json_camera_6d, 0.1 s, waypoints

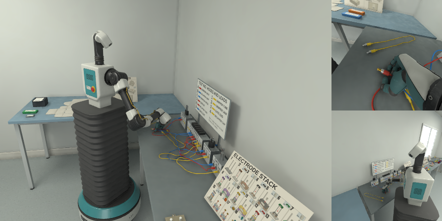R -97 176 1856, -45 82 36, 7 -37 93, 12, tips 18 28 106, 17 66 107, 6 43 74, -10 40 67, -22 39 60. Base. Camera 846, 4 -93 -37
{"arm": {"position": [-0.097, 0.176, 1.856], "rotation": [-0.888, -0.445, -0.113, 0.066, -0.369, 0.927], "gripper": 0.012, "thumb": [0.018, 0.028, 0.106], "index": [0.017, 0.066, 0.107], "middle": [0.006, 0.043, 0.074], "ring": [-0.010, 0.040, 0.067], "little": [-0.022, 0.039, 0.060]}, "base": [0.000, 0.000, 0.000]}

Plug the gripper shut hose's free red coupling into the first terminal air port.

{"arm": {"position": [-0.097, 0.177, 1.856], "rotation": [-0.889, -0.445, -0.112, 0.067, -0.367, 0.928], "gripper": 0.012, "thumb": [0.018, 0.028, 0.107], "index": [0.018, 0.066, 0.107], "middle": [0.006, 0.044, 0.074], "ring": [-0.010, 0.040, 0.067], "little": [-0.021, 0.039, 0.060]}, "base": [0.000, 0.000, 0.000]}
